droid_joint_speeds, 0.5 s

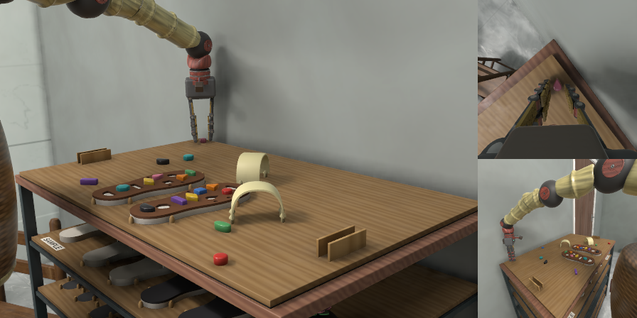R joints -6 72 15 27 3 62 -43, 880 100 40, 5 5 -100, 74 -68 0, 32. Torso joints 347. Base. Camera -279 -1153 369, 71 67 -24, 68 -73 -3

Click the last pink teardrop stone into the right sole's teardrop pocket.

[0.00, 0.02, -0.01, -0.01, 0.00, 0.02, 0.00, 0.93, 0.000, 0.000, 0.000, 0.000]
